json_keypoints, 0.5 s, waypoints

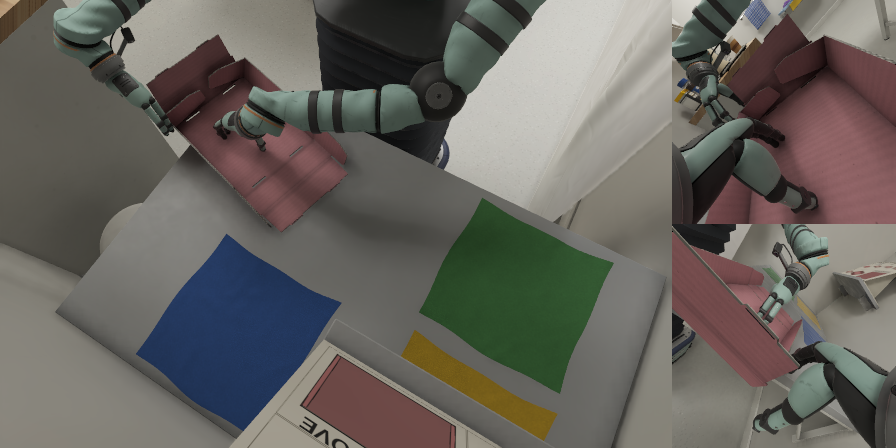R 462 -340 844, 4 14 -99, 25 96 14, 69, tips 13 -1 105, 17 81 105, 4 80 105. L 400 -165 814, 1 -1 -100, -7 100 -1, 77, tips 15 4 104, 18 -86 105, 3 -86 105. Base. Camera 718 282 1598, -30 -21 -93, -51 86 -3
{"right": {"points": [457.7, -356.4, 963.2, 450.7, -382.4, 838.1, 473.2, -297.2, 850.8], "thumb": [12.5, -1.1, 104.7], "index": [17.2, 80.7, 105.4], "middle": [3.7, 80.5, 105.2]}, "left": {"points": [399.6, -163.6, 933.7, 396.8, -117.1, 813.0, 403.9, -213.6, 814.5], "thumb": [14.5, 3.7, 103.8], "index": [17.6, -85.8, 105.0], "middle": [2.7, -85.6, 104.9]}, "base": [0.0, 0.0, 0.000]}

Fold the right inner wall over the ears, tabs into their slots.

{"right": {"points": [475.4, -359.6, 974.6, 466.6, -390.3, 850.5, 490.2, -303.9, 860.1], "thumb": [12.6, -1.9, 104.5], "index": [18.0, 80.5, 104.8], "middle": [3.8, 80.8, 105.1]}, "left": {"points": [400.2, -162.7, 925.8, 397.5, -121.4, 806.0, 403.6, -203.2, 805.7], "thumb": [12.4, 2.6, 103.0], "middle": [4.9, -80.1, 107.0]}, "base": [0.1, 0.1, 0.000]}
